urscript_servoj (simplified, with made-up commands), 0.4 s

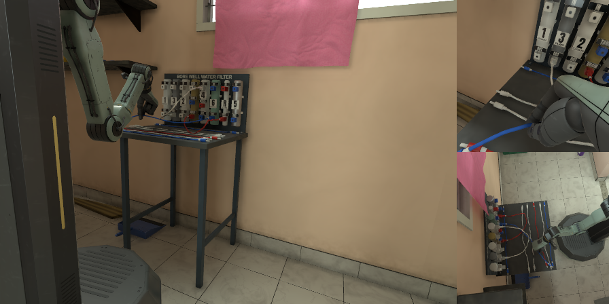R joints -3 11 127 12 -99 25, 579 112 794, 2 40 -92, 99 -13 -4, 0, tips 13 53 147, 23 63 151, 8 55 75, -13 52 68. Torso joints 449. Base. Camera -565 -647 887, 95 23 -20, 24 -97 5
servoj([-0.0527, 0.1938, 2.2220, 0.2078, -1.7243, 0.4374])
rq_move(255)
set_thumb([0.013, 0.053, 0.147])
set_index([0.023, 0.063, 0.151])
set_middle([0.008, 0.055, 0.075])
set_ring([-0.013, 0.052, 0.068])
set_torso([0.449])
set_base([0.000, 0.000, 0.0000])

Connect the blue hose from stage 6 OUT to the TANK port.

servoj([-0.2138, 0.2944, 2.0525, -0.0795, -1.6702, 0.5616])
set_thumb([0.021, 0.059, 0.147])
set_index([0.025, 0.052, 0.147])
set_base([0.000, 0.000, -0.0002])
